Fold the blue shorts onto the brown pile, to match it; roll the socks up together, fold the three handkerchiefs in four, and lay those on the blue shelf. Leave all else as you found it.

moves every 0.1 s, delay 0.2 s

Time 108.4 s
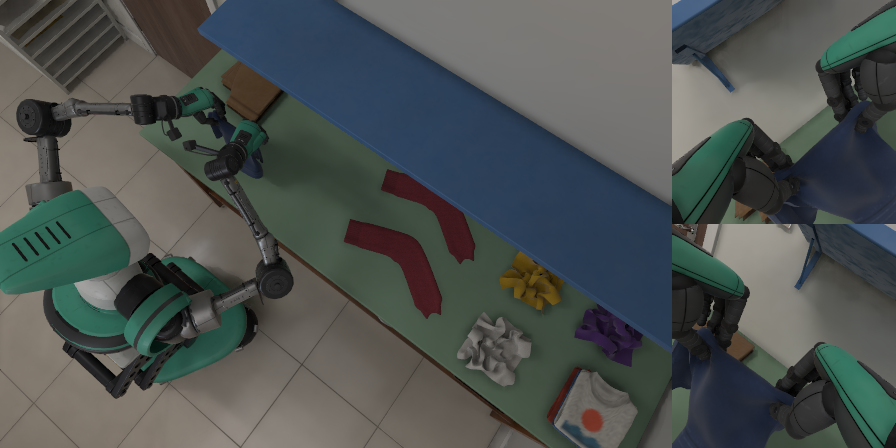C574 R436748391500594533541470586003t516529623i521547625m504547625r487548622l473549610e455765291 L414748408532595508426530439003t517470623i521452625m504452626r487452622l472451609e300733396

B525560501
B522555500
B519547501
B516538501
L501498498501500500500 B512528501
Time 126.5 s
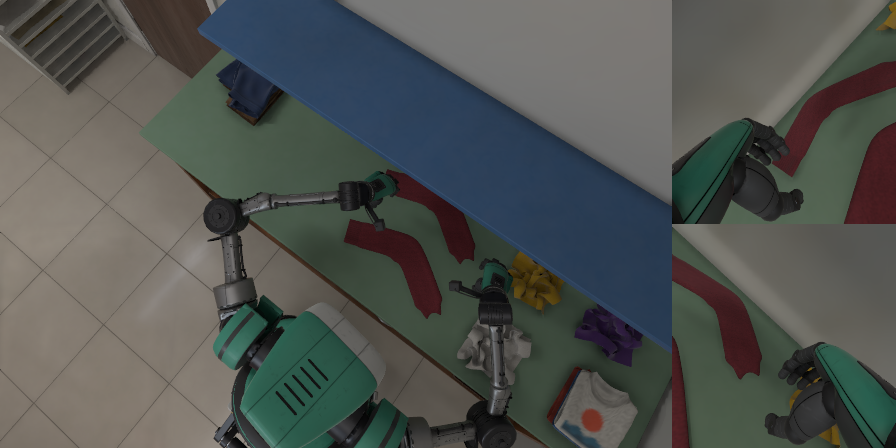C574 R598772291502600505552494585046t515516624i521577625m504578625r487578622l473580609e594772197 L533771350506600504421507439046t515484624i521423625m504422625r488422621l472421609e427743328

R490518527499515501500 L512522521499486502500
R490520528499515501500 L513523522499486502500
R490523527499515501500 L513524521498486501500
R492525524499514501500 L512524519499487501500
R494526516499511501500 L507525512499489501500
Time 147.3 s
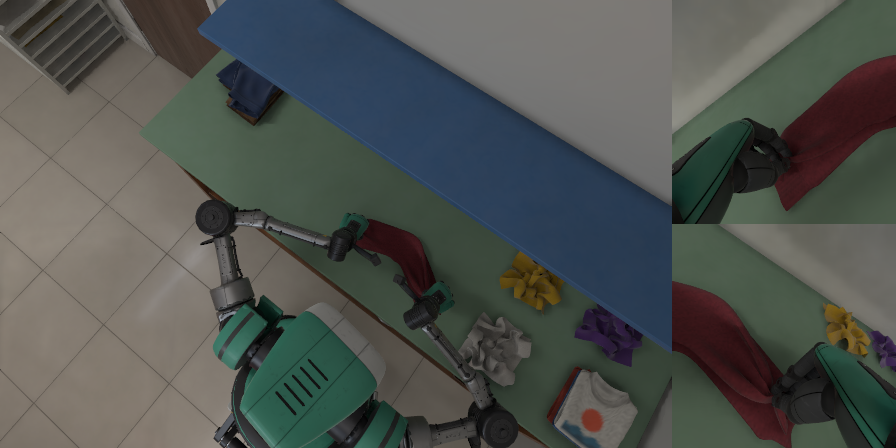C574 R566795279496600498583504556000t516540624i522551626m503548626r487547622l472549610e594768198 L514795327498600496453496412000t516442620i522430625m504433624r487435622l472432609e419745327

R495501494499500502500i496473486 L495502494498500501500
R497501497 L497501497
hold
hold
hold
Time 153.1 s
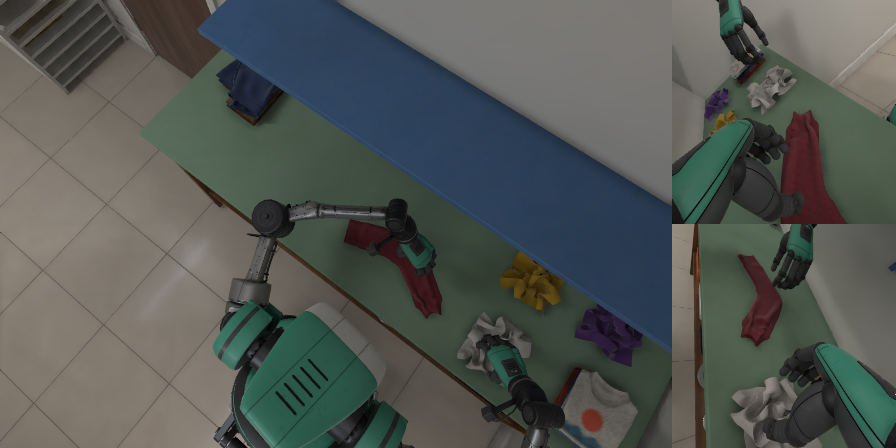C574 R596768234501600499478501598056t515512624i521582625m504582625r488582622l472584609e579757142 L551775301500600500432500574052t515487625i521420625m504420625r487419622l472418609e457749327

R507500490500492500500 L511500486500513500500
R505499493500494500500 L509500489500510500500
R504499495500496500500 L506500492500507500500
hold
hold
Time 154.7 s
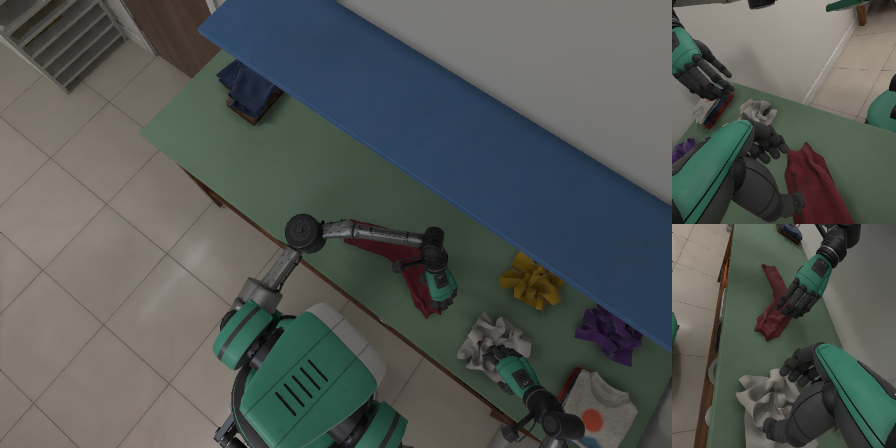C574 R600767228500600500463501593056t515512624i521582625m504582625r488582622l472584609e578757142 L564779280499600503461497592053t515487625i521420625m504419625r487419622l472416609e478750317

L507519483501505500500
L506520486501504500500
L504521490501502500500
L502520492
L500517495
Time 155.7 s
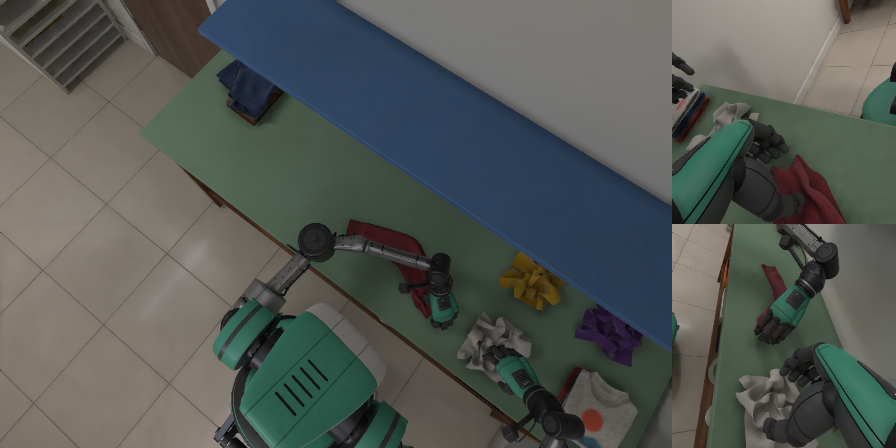C574 R600767228500600500463500593056t515512624i521582625m504582625r488582622l472584609e578757142 L568796270499600505469495595053t515487625i521420625m504419625r487419622l472416609e485757313

L499500500
L499502500
L500503500
L500503500
L500503500
L500503500
L500503500
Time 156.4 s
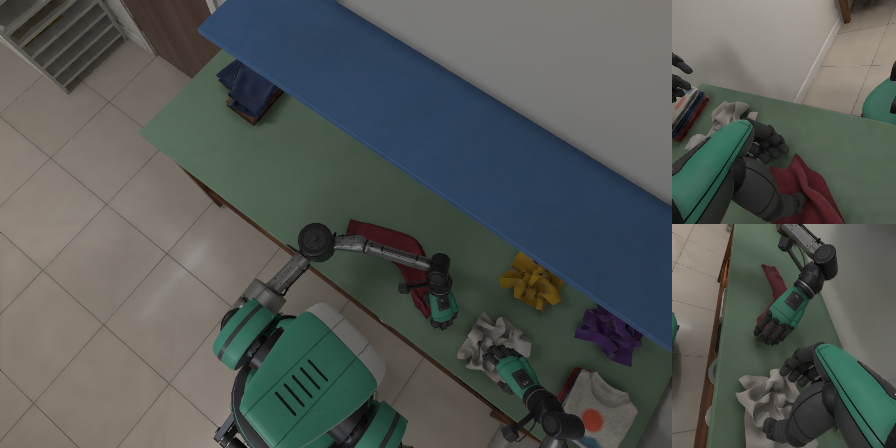C574 R600767228500600500463500593056t515512624i521582625m504582625r488582622l472584609e578757142 L568797270499600505469495595053t515487625i521420625m504419625r487419622l472416609e485758313

L500503500
L499503500
L499504500i500499500
hold
Lt500499500
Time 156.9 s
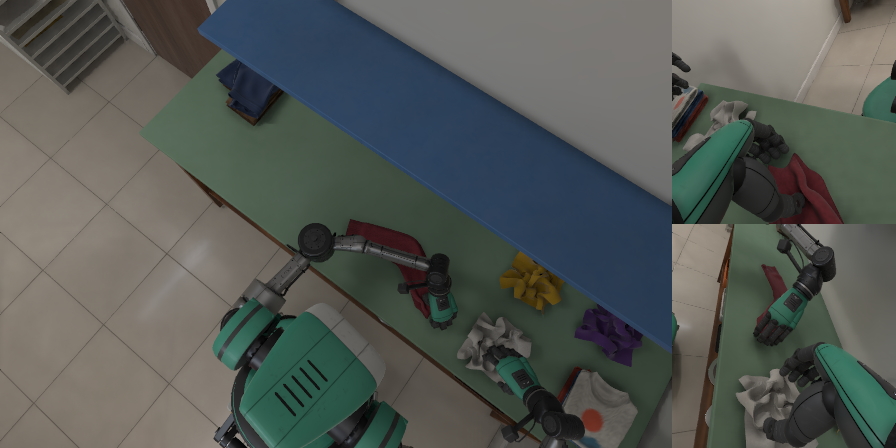C574 R600767228500600500463500593056t515512624i521582625m504582625r488582622l472584609e578757142 L568798270499600505469495595053t515488625i521420625m504419625r487419622l472416609e484758313

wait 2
Lt500495500i500505501m500505501r500505500l500507500
L500503501i500505500m500505500
Lt500495500i500505500m500505500r500505500l500506500
R500500500 Lt500495500i500505500m500506500r500506500l500506500
L499503501m500505500r500506500l500506500
Lt500495500m500505500r500506500l501506500
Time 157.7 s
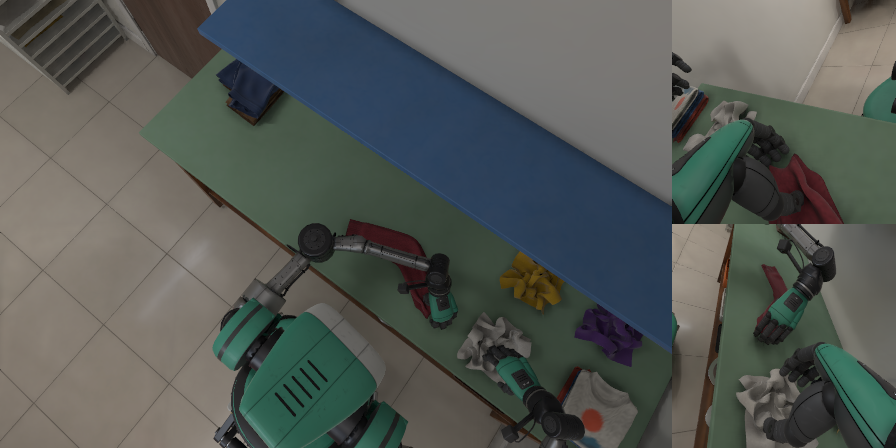C574 R600767228500600500463500593056t515512624i521582625m504582625r488582622l472584609e578757142 L568798269499600505469495595047t515485625i521421625m504424625r487424622l472424609e485758313

Lt500495500m500505500r500506500l501506500
Lt500494500i500506500m500505500r500506500l500505500
Lt500494500m500505500r500506500l500505500
Lt500493500m500505500r500506500l500504500
L500503501t500492499i500507499m500505500r500506500l500504500
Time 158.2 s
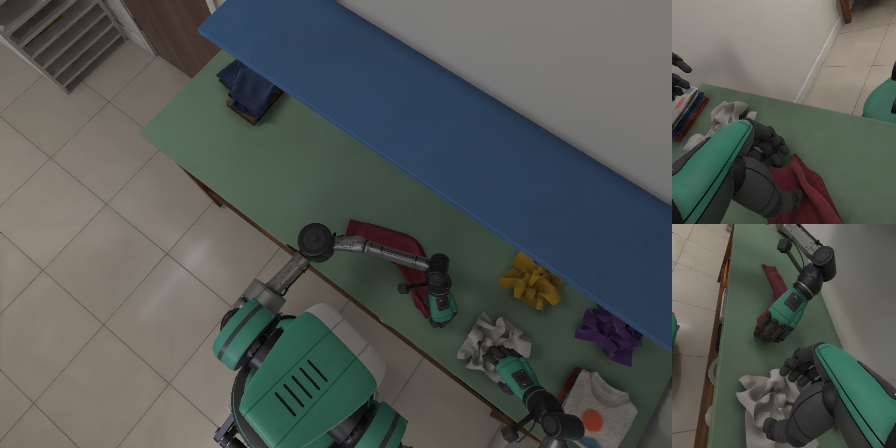C574 R600767228500600500463500593056t515512624i521582625m504582625r488582622l472584609e578757142 L568798269499600505469495595040t515482625i521421626m504432625r487434622l472433609e484758313

Lt500491499i500508499m500505500r500506500l500504500
Lt500491499m500505500r500506500l500504500
Lt500497499i500505500m500505500r500506499l500504500
Li500505500m500506500r500506499l500504500
Li500505500m500506499r500506500l500504500
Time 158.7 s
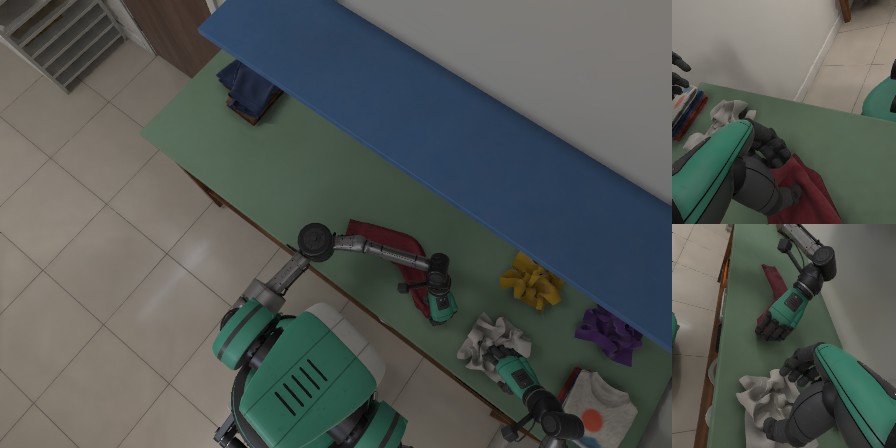C574 R600767228500600500463501593056t515512624i521582625m504582625r488582622l472584609e578757142 L568798270499600505469494595028t515478625i521429625m504440626r487443622l472440609e484758313

Li500505500m500506500r500505500l500504500
Li500506500m500505500r500505500l500505500
L499503501i500506500m500505500l500505500
Li500507499m500506499l500505500
L499504501i500508499m500504500
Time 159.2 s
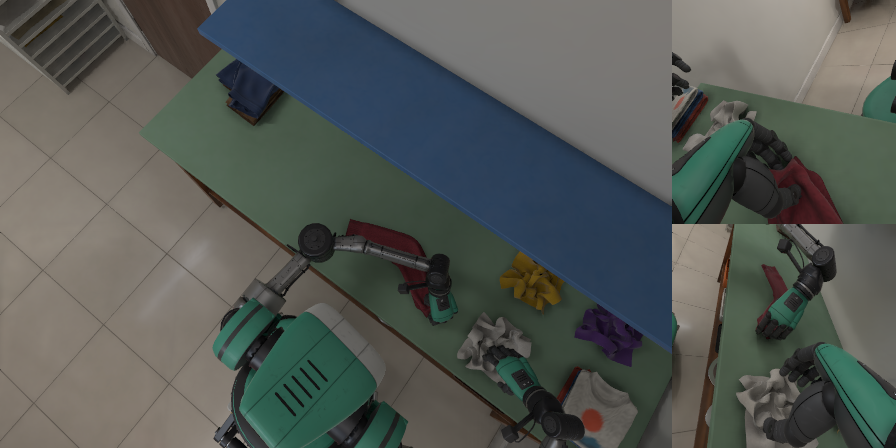C574 R600767228500600500463500593056t515512624i521582625m504582625r488582622l472584609e578757142 L568798269499600505469495595021t515478624i521433626m504449626r487452622l472447609e485758313

Li500509499
L500503501
Li500508499
Li500508499
Li500507499
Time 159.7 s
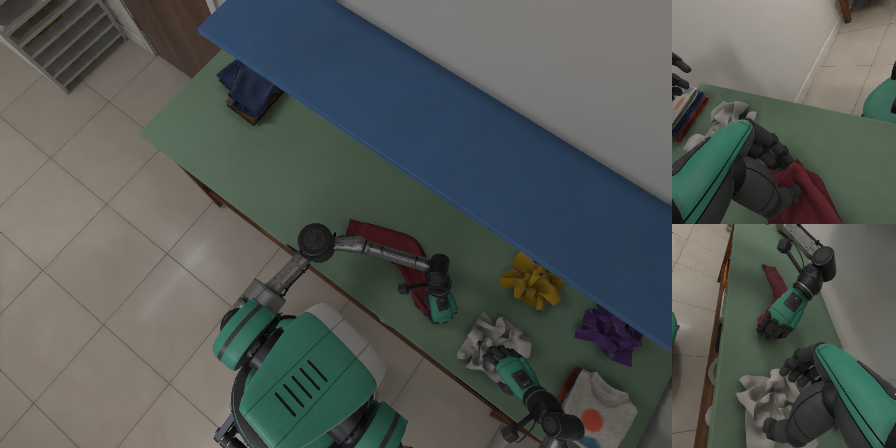C574 R600767228500600500463500593056t515512624i521582625m504582625r488582622l472584609e578757142 L568798269499600505469495595016t515478624i521440626m504453626r487453622l472451609e485758313

Li500506499
Li500505500
Li500504500
Li500505499
L499504501t501480496i499508496m501504497
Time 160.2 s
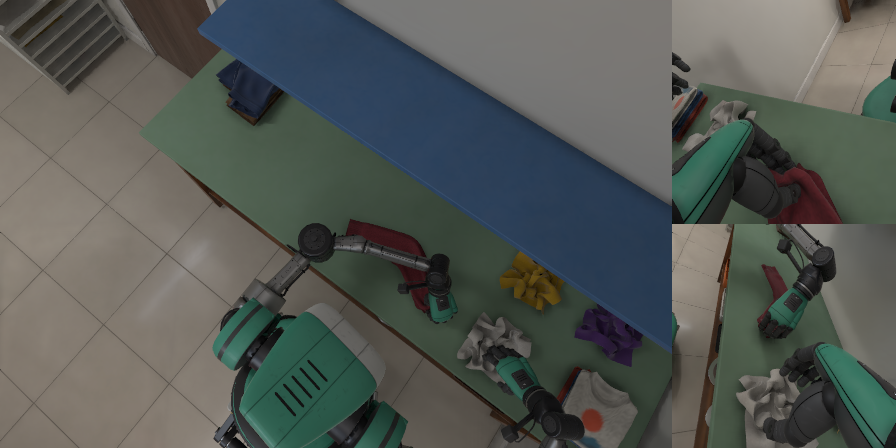C574 R600767228500600500463500593056t515512624i521582625m504582625r488582622l472584609e578757142 L568798270499600505469495595011t515477624i521449626m504453626r487453622l472451609e485758313

Lt503465489i499515493m501508495
L500503500t505455480i498518489m501511493
Li499517491m501509495
Lt506461481i500519490
Lt505461481
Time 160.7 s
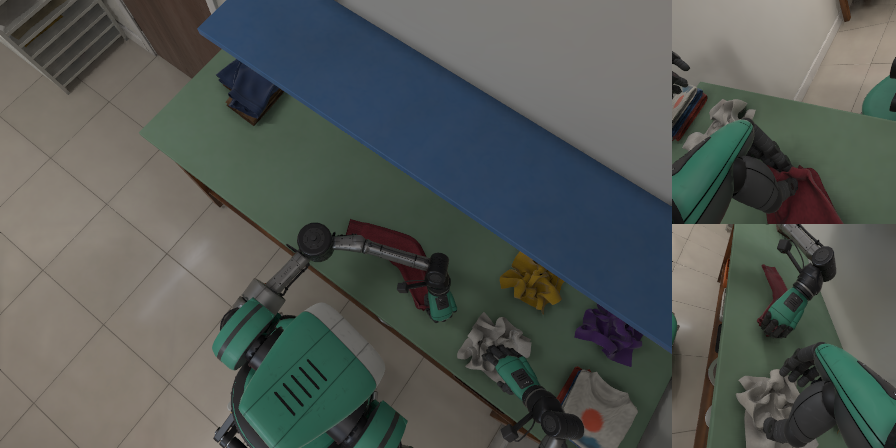C574 R600767228500600500463501593056t515512624i521582625m504582625r488582622l472584609e578757142 L568798270499600506469494595000t515468623i520454624m504456623r487453622l472451609e484758313

L500502498t505461480i497520489m501508495
Lt505460480i498521489
hold
L500503498
Lt506459479
hold
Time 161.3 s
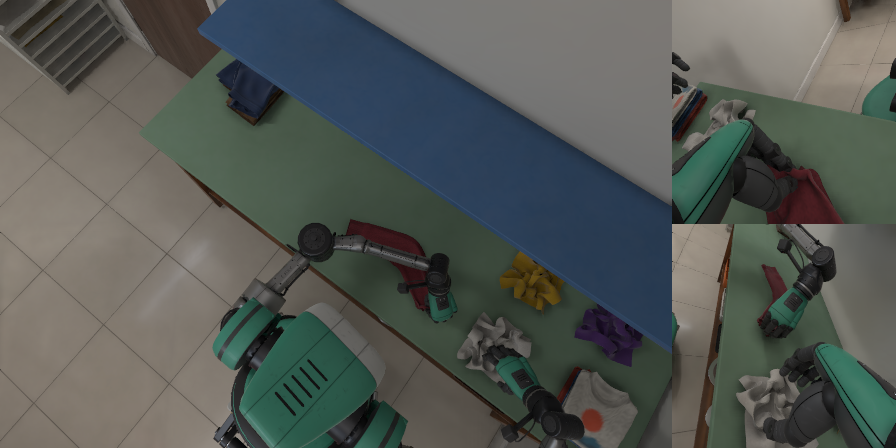C574 R600767228500600500463500593056t515512624i521582625m504582625r488582622l472584609e578757142 L568798270499600506469494595000t515468624i521454624m505456624r487453622l472451609e484758313

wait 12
L500499499497501499500
L500495500494501499500
L500490502490500498500i497521488
L499486503488500496500
L498486505487500496500
L498488506486500496500i497521488
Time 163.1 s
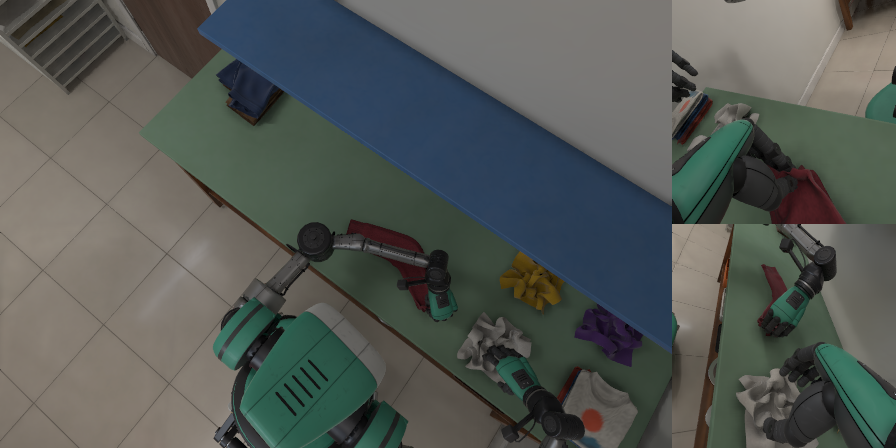C574 R600767228500600500463500593056t515512624i521582625m504582625r488582622l472584609e578757142 L568797270500600498469502595000t515467624i521454624m505456624r487453622l472451609e483760314

L498490507486500496500
L497492508487500496500
L496493509487500496500
L496494511487500496500
L496495511488500496500
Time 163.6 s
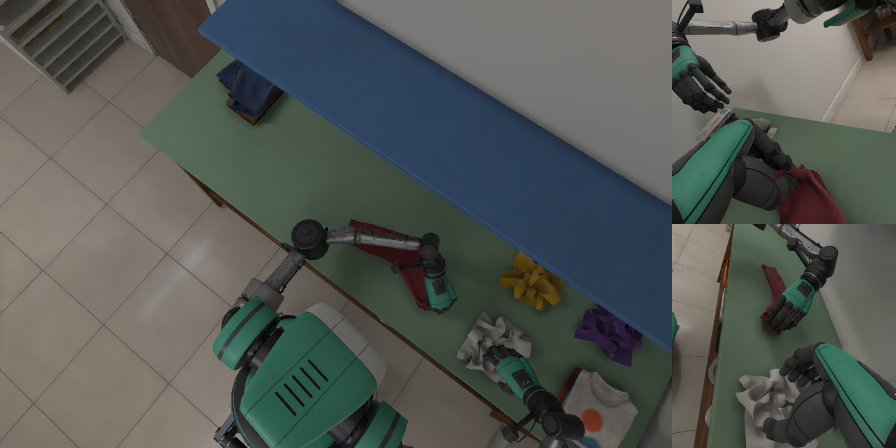C574 R600767228500600500463500593056t515512624i521582625m504582625r488582622l472584609e578757142 L567790272507597475471526592000t515466624i521453624m505455624r487453622l472451609e479767317

L497497511490500497500
L497498508493500498500e494506503
L498500505495500498500e495504503
L499500503
hold
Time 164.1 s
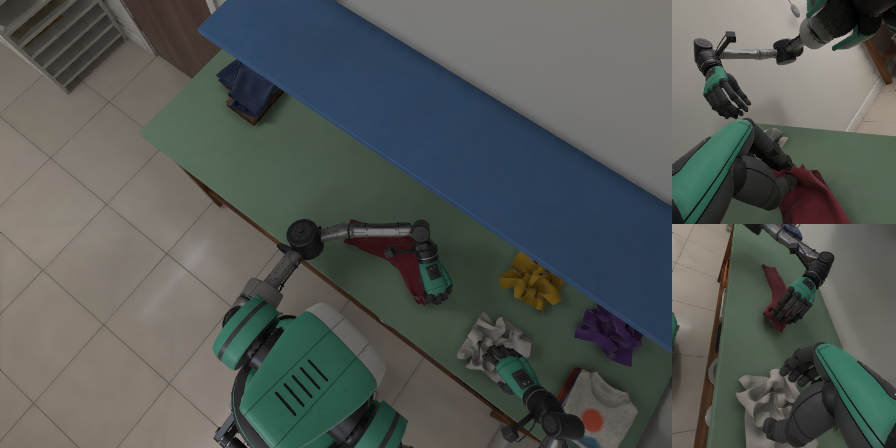C574 R600767228500600500463500593056t515512624i521582625m504582625r488582622l472584609e578757142 L566788277513589456473546585000t515466624i521453625m505455624r487453622l472451609e474773320

hold
hold
L498500503497500499500
L497500507494500498500
L495501512491499497500
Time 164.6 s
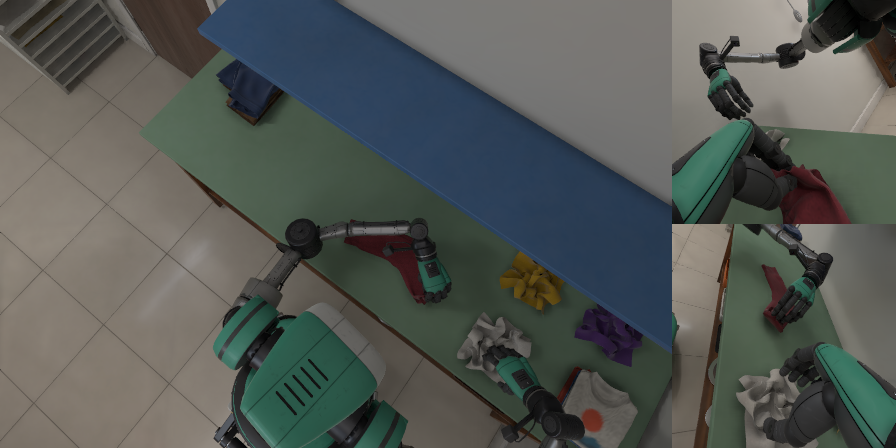C574 R600767228500600500463500593056t515512624i521582625m504582625r488582622l472584609e578757142 L566788278514588455473547584000t515466624i521453625m505455624r487453622l472451609e474774320

L494502514489499497500
L494504515488500496500
L495504514488500496500
L495505513490500497500
L495507512492500497500
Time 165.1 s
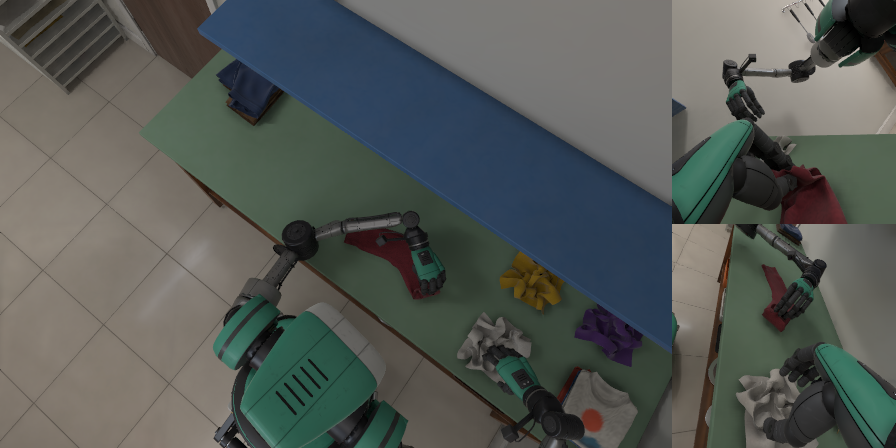C574 R600767228500600500463500593056t515512624i521582625m504582625r488582622l472584609e578757142 L563789284520576438476565572000t515466623i521452625m505455625r487453622l472451609e471782320

L496508510493500498500
L497510508494500498500e500514494
L498508506496500499500e501511494
L498506504498500499500
L500500500500500500500
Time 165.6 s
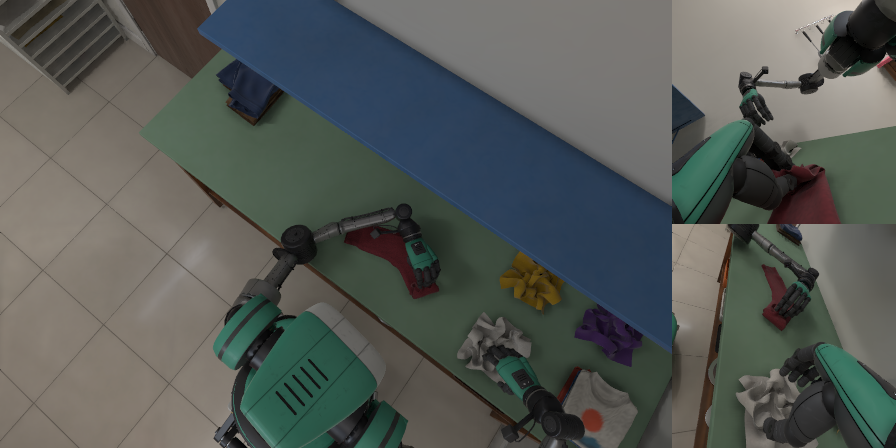C574 R600767228500600500463500593056t515512624i521582625m504582625r488582622l472584609e578757142 L562792289523568430479573565000t515465623i521452625m505455625r487453622l472451609e470787318

hold
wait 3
L500500499
Le499494503
hold
Le497490505
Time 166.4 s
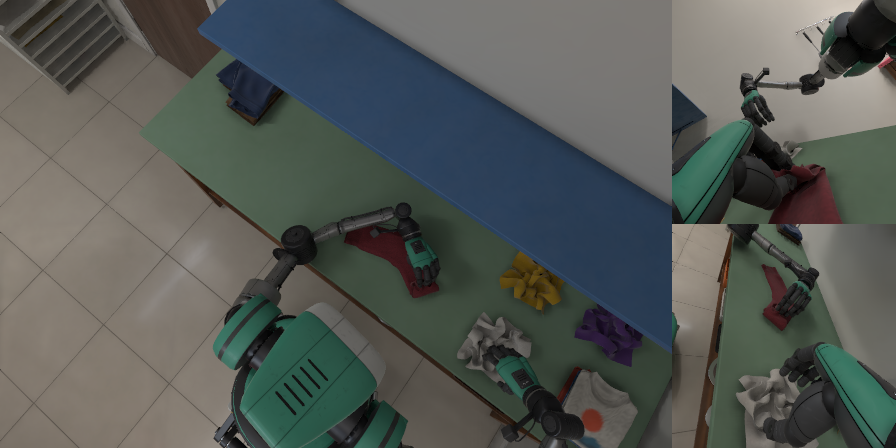C574 R600767228500600500463501593056t515512624i521582625m504582625r488582622l472584609e578757142 L562792289523568430479573565000t515465623i521452625m505455625r487453622l472451609e470787318

L499499500
hold
R500499500
hold
Lt506462480i497522488
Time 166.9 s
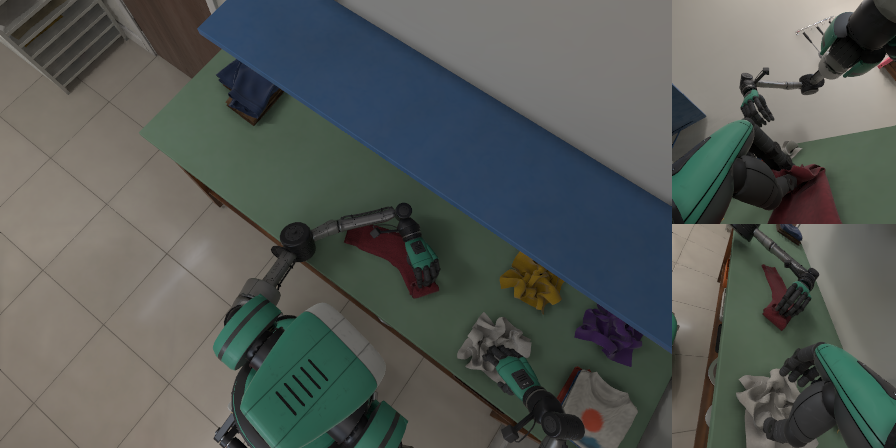C574 R600767228500600500463500593056t515512624i521582625m504582625r488582622l472584609e578757142 L562792289523568430479573565000t515465623i521452625m505455625r487453622l472451609e469784320

Lt504473488i498511494m500501497r500494501l499495501
Lt501494498i500491501m499489500r499486501l499487501
Lt501509501i501481501m499476503r500484500l500480500
Lt502512502i503481501m500480501r500483500
Lt500514502i503486499r501491499l501492499
Lt500505500i501495499m500497499r501495500l501497500
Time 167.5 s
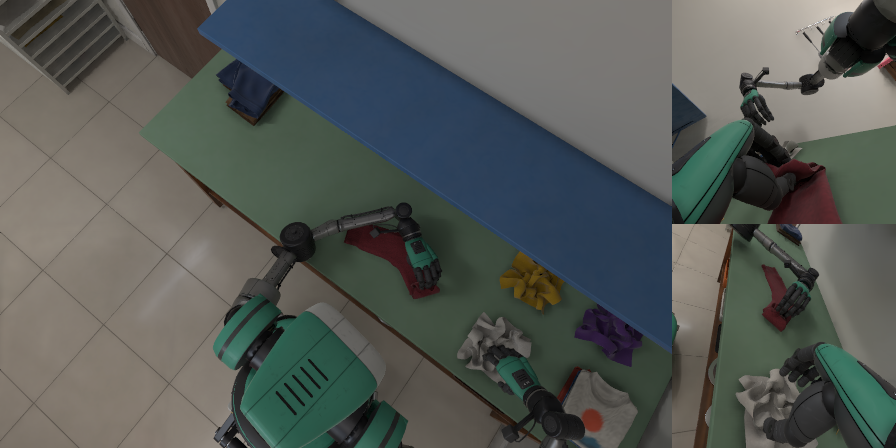C574 R600767228500600500463500593056t515512624i521582625m504582625r488582622l472584609e578757142 L562792289523568430479573565014t515467623i520439626m504438626r487439622l471435610e469784320

Lt500501500
Li500501500r500499500
hold
hold
hold
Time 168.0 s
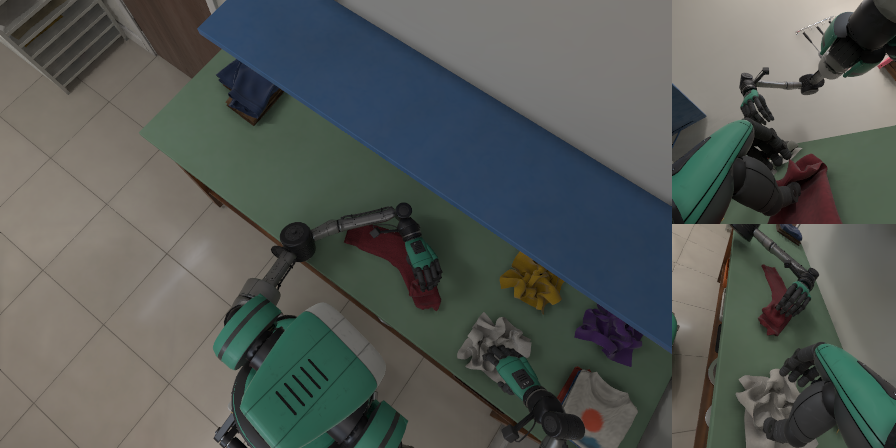C574 R600767228500600500463500593056t515512624i521582625m504582625r488582622l472584609e578757142 L562792289523568430479573565029t515475624i521431625m504431625r488431622l472429610e469784320

L498501504503500501500t500501500i500499501m500499500r500498500l500498500
L497502509507500502500t500507500i500493501m500493500r500493500l500492500
L496502513511500504500l500493500e501493502
L495501513514501505500
L496498510516501506500
L497495506517500506500
L499493503517500505500
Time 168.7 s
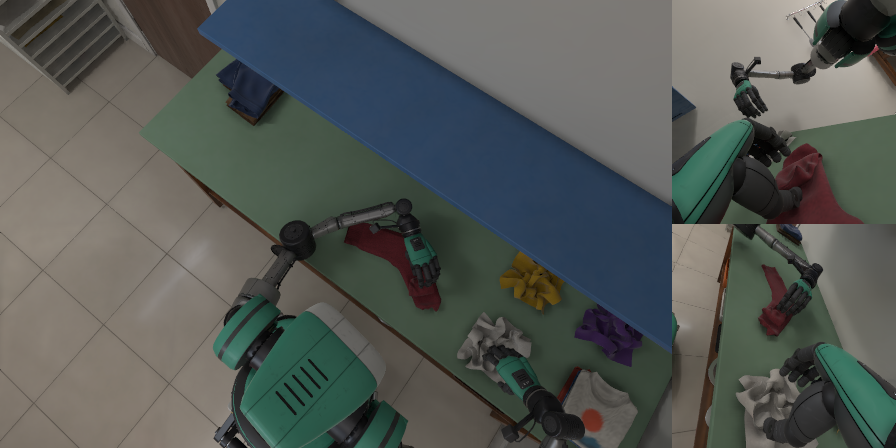C574 R600767228500600500463501593056t515512624i521582625m504582625r488582622l472584609e579757142 L560793294519578440476563574042t515481624i521425626m504424625r488424622l472422610e469781321

L500492501517500505500
L501491498517500506500
L501491495517500506500
L502490492516500505500
L503490489516500505500
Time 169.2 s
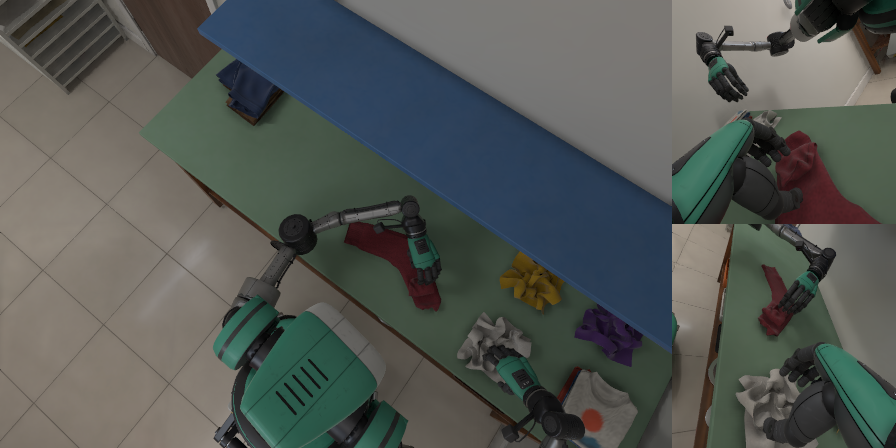C574 R600767228500600500463500593056t515512624i521582625m504582625r488582622l472584609e579757142 L559791297511594467471535589043t515482624i521424626m504424625r488424622l472422610e470771322

L504490488515500505500e509475495
L504492487513500504500e509474495
L503493490510500503500e507480495
L502496492507500502500e506488496
L501497496504500501500
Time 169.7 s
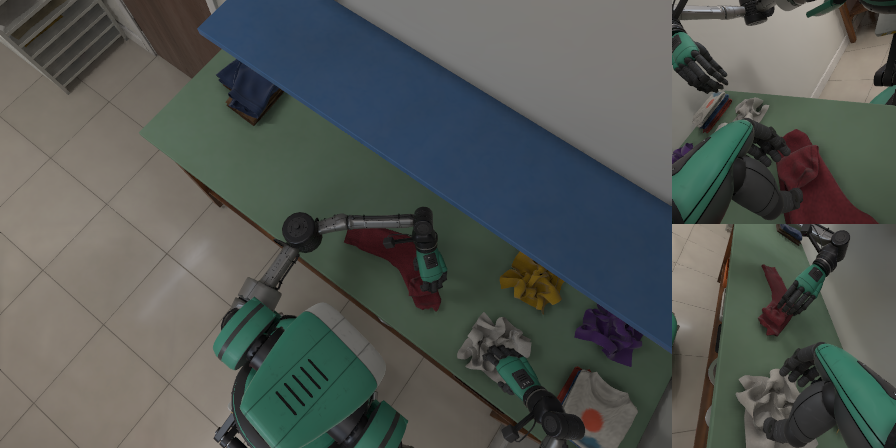C574 R600767228500600500463500593056t515512624i521582625m504582625r488582622l472584609e579757142 L561786292502600495469505595043t515482624i521424626m504424625r488424622l472422610e475757320

hold
hold
hold
R500501500 L500501500
Re498496498 Le500498498
Re497491496 L500501500e500495496
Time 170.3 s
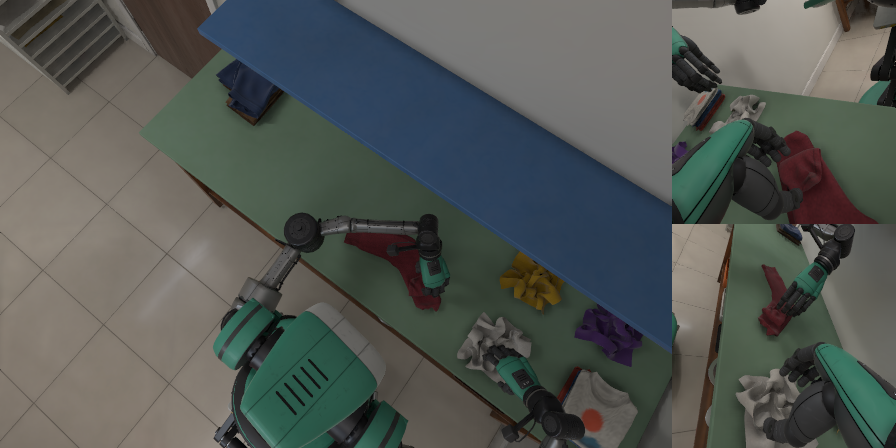C574 R600767228500600500463500593056t515512624i521582625m504582625r488582622l472584609e578757142 L561785291500600500469500595043t515482624i521424626m504424625r488424622l472422610e476755319

Re495485494 Le499491494
R499501499e494482493 Le499490494
Re494479492 Le498488492
R499502500e494478492 L500502500e498486491
Re494475492 Le498483489
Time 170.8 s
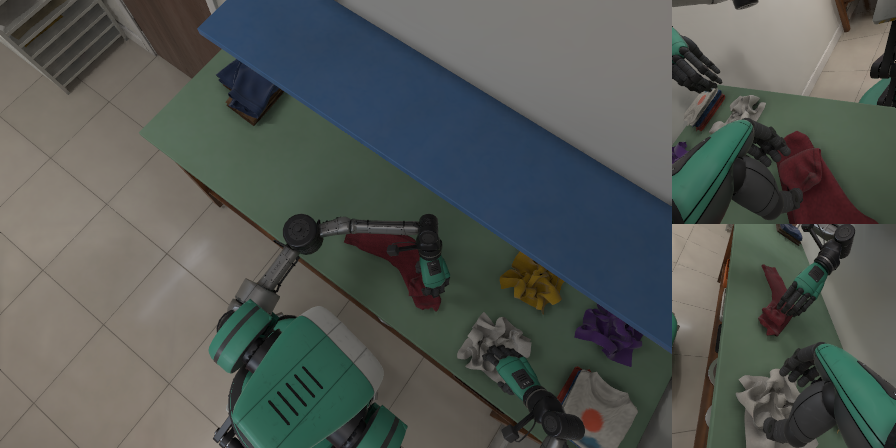C574 R600767228500600500463500593056t515512624i521582625m504582625r488582622l472584609e577752140 L561785291500600500469500595043t515482624i521424626m504424625r488424622l472422610e475752317

R499502499e495475493 Le499484489
Re495474494 Le499484488
Re496476495 Le500485488
R500499500e496478495 L499500500e500485489
Re497480496 Le500487490
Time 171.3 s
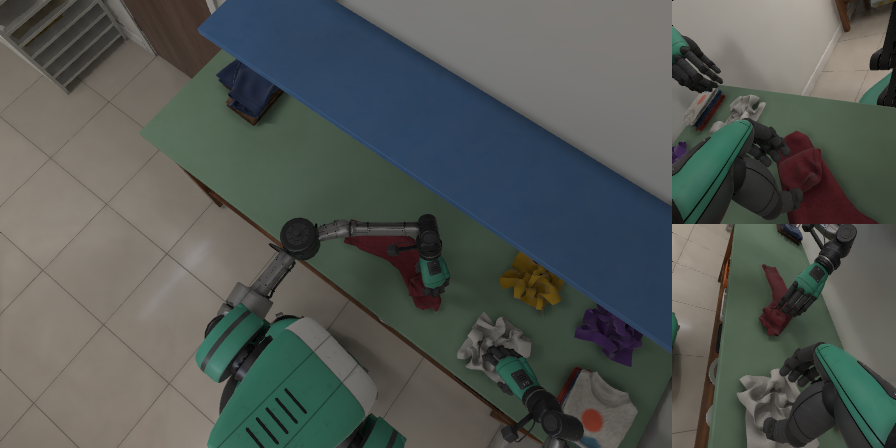C574 R600768228500600499463501593056t515512624i521582625m504582625r488582622l472584609e574737136 L561785291500600500469500595043t515482624i521424626m504424625r488424622l472422610e474743311

R499499499e498483497 L500499499500500500500e501488491
Re498486498 Le502490492
R500499500 L500499500
Re499494499 Le500495497
hold
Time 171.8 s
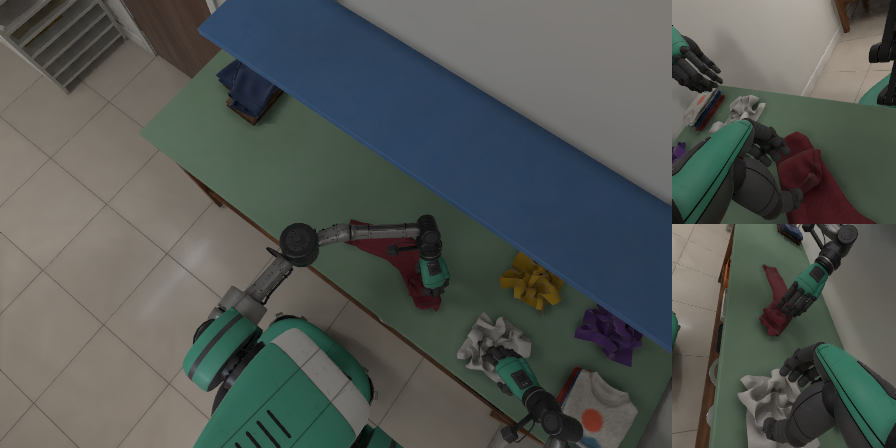C574 R600767228500600499463501593056t515512624i521582625m504582625r488582622l472584609e573729135 L561785290500600500469500595043t515482624i521424626m504424625r488424622l472422610e475737306

hold
R499500499
hold
hold
hold
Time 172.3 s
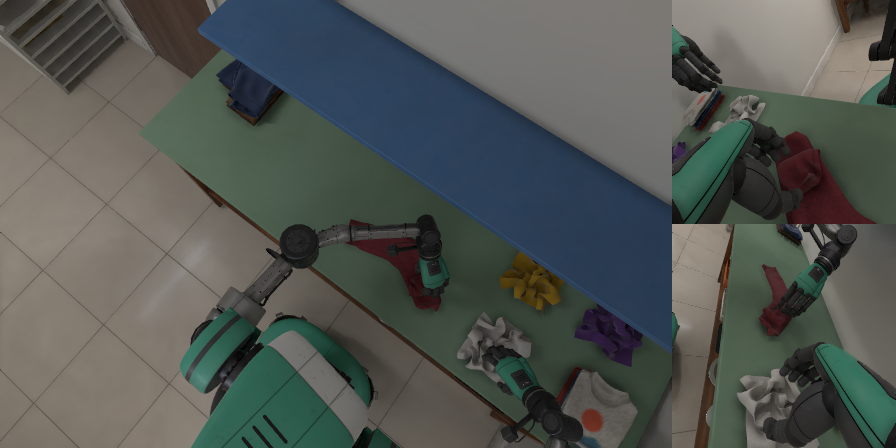C574 R600767228500600500463500593056t515512624i521582625m504582625r488582622l472584609e573729135 L561785291500600500469500595043t515482624i521424626m504424625r488424622l472422610e475737306

R498499498 L498499499 B501499500
R496499497 L496499497 B504498500
R493499496 L494499496 B506497501
R492500496 L492500496 B508496501
R490500495 L490500495 B510495501
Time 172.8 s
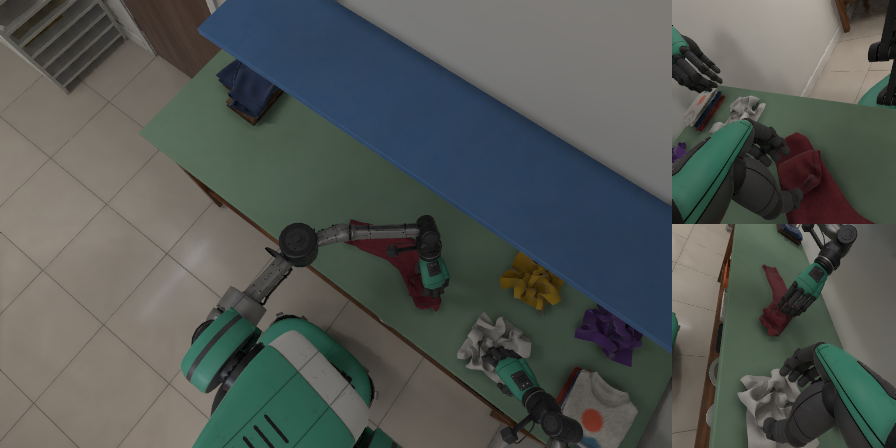C574 R600767228500600500463500593056t515512624i521582625m504582625r488582622l472584609e573728134 L561785290500600500469500595043t515482624i521424626m504424625r488424622l472422610e475737307

R488499493 L488499493500501500500 B512495501
R487499492 L487499492 B513494501
R486499491 L486499492 B514493501
R486499491 L486499492 B515493501
R486500491 L487500492 B515493501
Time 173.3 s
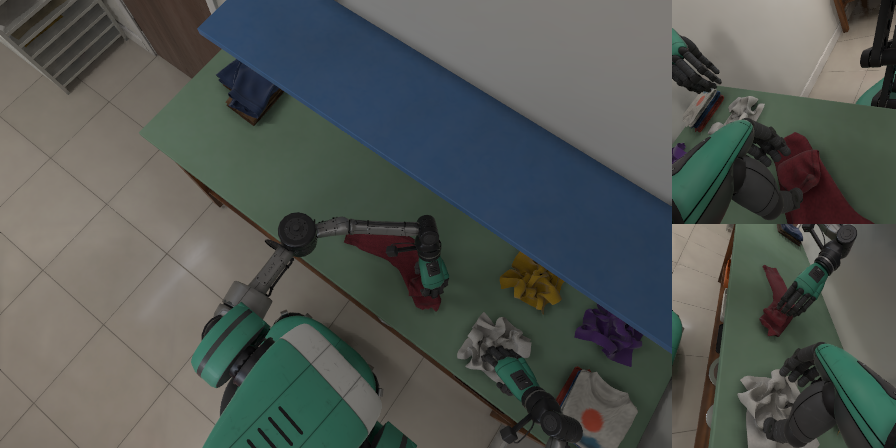C574 R599767228501600500463501593056t515512624i521582625m504582625r488582622l472584609e575727133 L561785290500600500470500595043t515482624i521424626m504424625r488424622l472422610e474737313

R486499492 L487500492 B514493501
R487499493 L487499493 B513494502
R488499493 L488498493 B512495502
R489499494 L490499494e491497504 B510495501
R491499495500501500500 L492500495 B508496500
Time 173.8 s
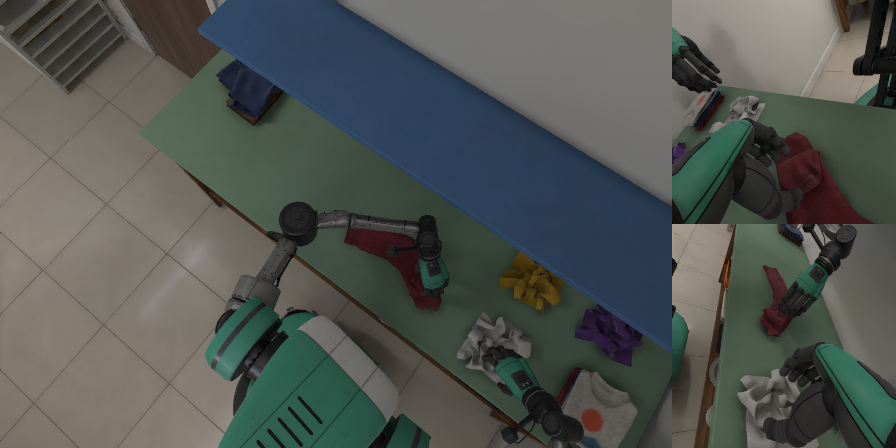C574 R600767228501600500462501593056t515512624i521582625m504582625r488582622l472584609e577725132 L561785291500600500469500595043t515482624i521424626m504424625r488424622l472422610e474738321

R494500496 L494499496 B506497500
R496500497 L496499498 B504498500
R498499499
hold
hold
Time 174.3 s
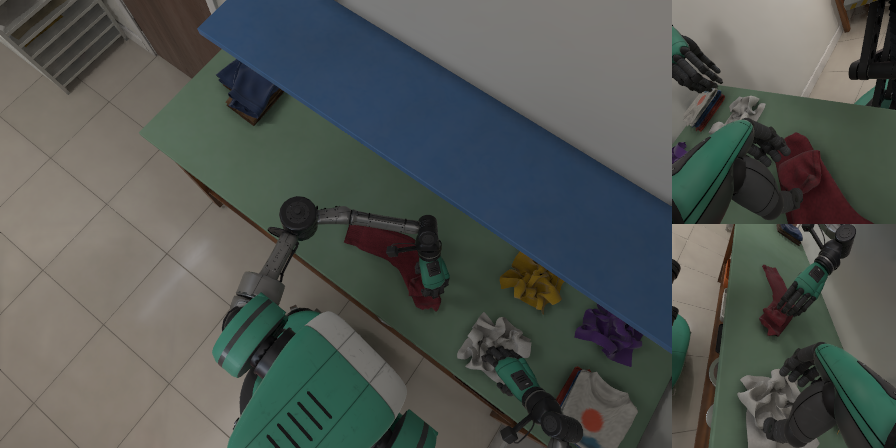C574 R600767228500600500463501593056t515512624i521582625m504582625r488582622l472584609e578724131 L561785290500600500469500595043t515482624i521424626m504424625r488424622l472422610e474737324

hold
hold
L501500497t500503500i500497500m500498500r500497500l500497500
L503500492t500508500i500492500m500492500r500492500l500492500
L505500488501500500500t500513500i500487500m500487500r500487500l501490500
L506501486502500501500t500516500i499484500m500484500r500484500l500485497
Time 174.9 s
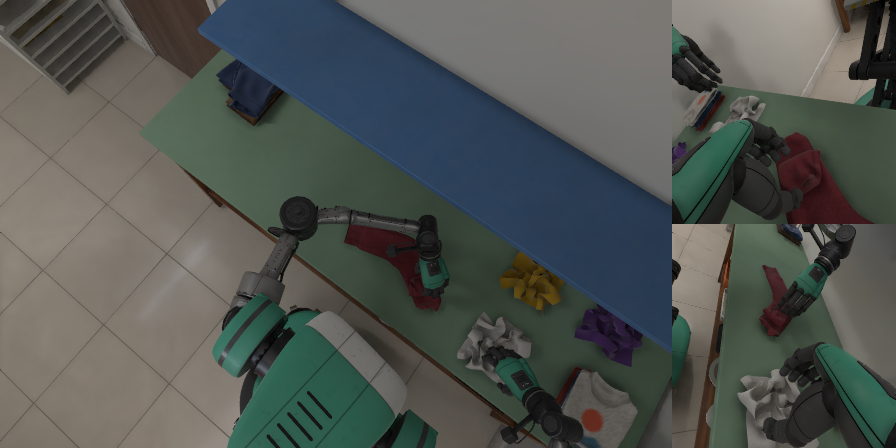C574 R600767228500600500463501593056t515512624i521582625m504582625r488582622l472584609e578724131 L561785290500600500469500595044t515483624i521424626m504424625r488423622l472421610e474737324

L506502485t500518500i499483500m500483500r500485500l500486495
L505503486501500500500m500488500r500488500
L504503488501500500500i500495499l500494497
L504504489
L503506491
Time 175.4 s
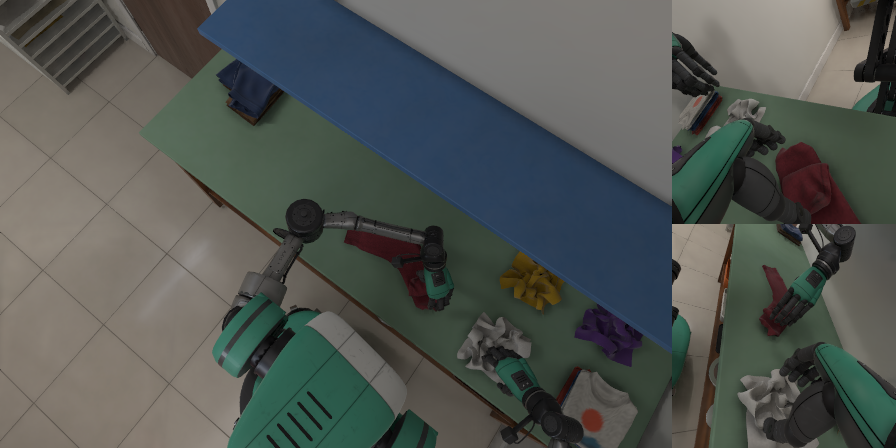C574 R600767228500600500463501593056t515512624i521582625m504582625r488582622l472584609e578724131 L564786283499600502469498595091t515506625i521400626m504401626r488401622l472401605e478737322

L502508493
L501507495
L501505497
hold
L500501500
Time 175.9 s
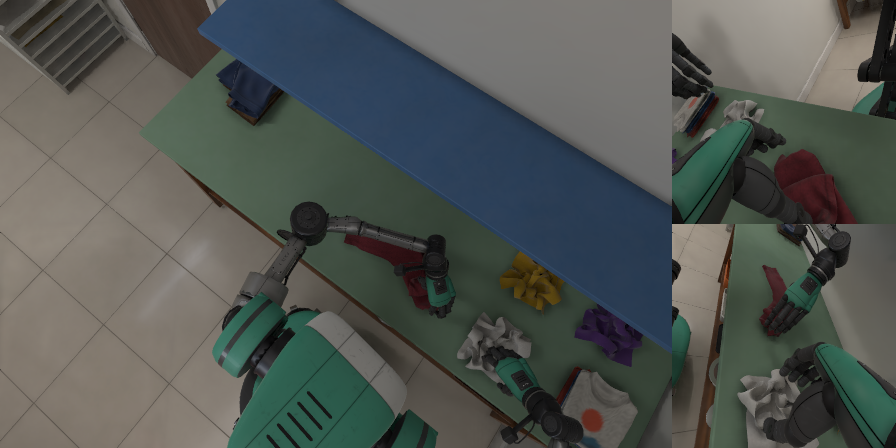C574 R600767228500600500463501593056t515512624i521582625m504582625r488582622l472584609e578724131 L565789279499600503469497595091t515507624i521404627m504399626r487399622l473401605e480739321

hold
hold
L500500500
L500506500501500500500
L500513499
L500517499
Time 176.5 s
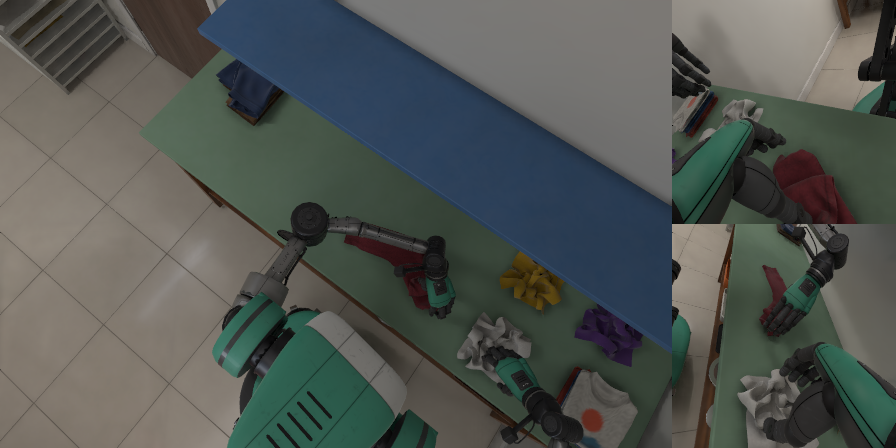C574 R600767228501600500463501593056t515512624i521582625m504582625r488582622l472584609e578724131 L565791279499600503469497595091t515507624i521404627m504399626r487399622l473400605e481740321

L500516499500501500500
L500511500
L499506500
L499504500
L499504500
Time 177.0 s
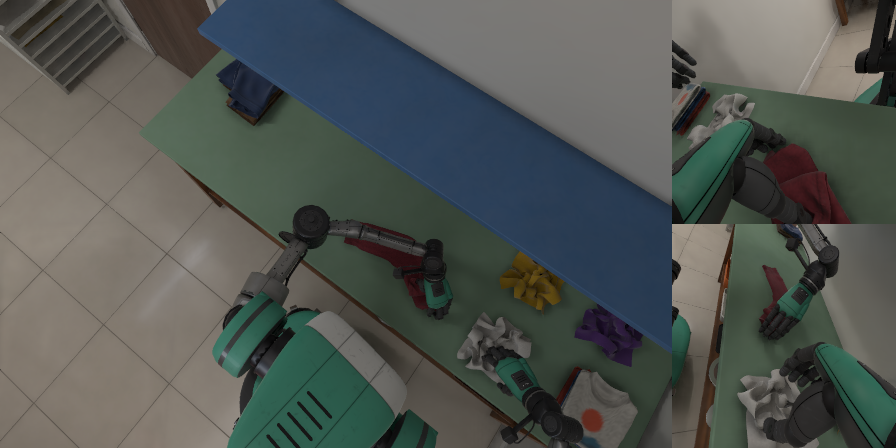C574 R600767228500600500463501593056t515512624i521582625m504582625r488582622l472584609e578724131 L565798279499600504470496595091t515507624i521404627m504399626r487399622l473400605e481743320

L500503500
L500503500
Lm500499500
Li500495498
Li501494498
Li501493497
Li501493497m500498500
Li500495498
Li500497499
Li500498499
Lt501497500m500502500r500502500l500503501
L499503501t500495500i500499499m500505500r500504500l500505502
L499502502i500498499l500505502
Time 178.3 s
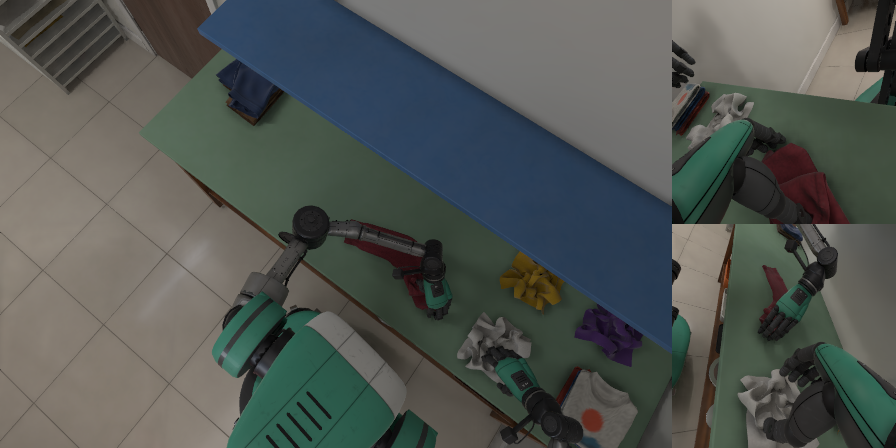C574 R600767228501600500463501593056t515512624i521582625m504582625r488582622l472584609e578724131 L565798279499600504470496595092t515508624i521402627m504400625r487399622l473400605e481743320

L499502503t500493501m500506501r500504500l499506502
L499502503t500492501m500506501r500504500l499506501
L498502503r500504500l499503500
Li500492498m500505500r500504500l499500499
L499502503t501494500m500505500r500504500l499498498
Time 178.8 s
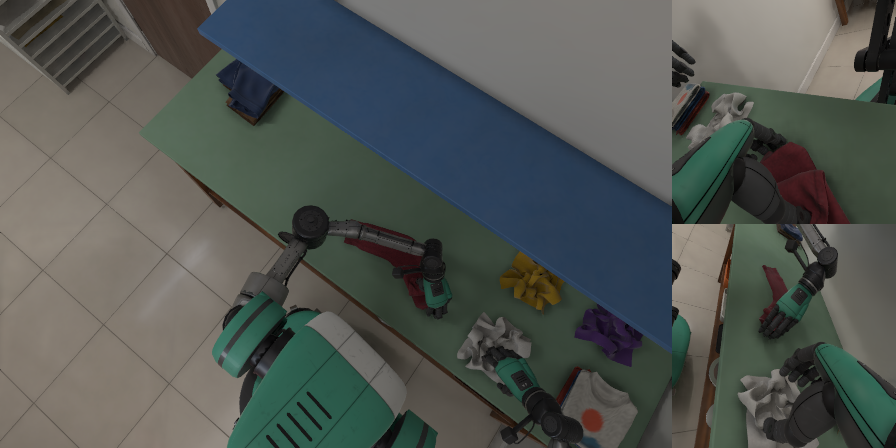C574 R600767228501600500463501593056t515512624i521582625m504582625r488582622l472584609e578724131 L565798279499600503470496595087t515505624i521404627m504402625r488404622l473414610e481743320

L499502503t501494500m500505500r500504500
L499502503t501494500m500505500r500504500
L499502503t500493500m500505500r500504500l500503499
L499502503t500493501m500505500r500505500l500506500
L499502503t500492501m500505501r500505500l500506500
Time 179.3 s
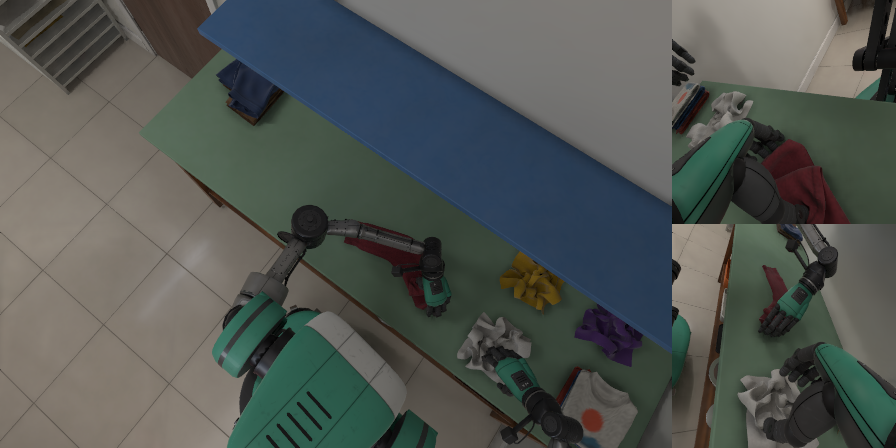C574 R600767228501600500463501593056t515512624i521582625m504582625r488582622l472584609e578724131 L565798280499600504470496595084t515500624i521397625m504406625r488411622l472415609e480743320

L499502502m500505501r500505500l500506500
L499502502t501494500m500505500r500505500l500506500
L499503503r500505500l500506500
L499502503m500505500r500505500l500506500
L499502503t501494500m500505500r500505500l500506500
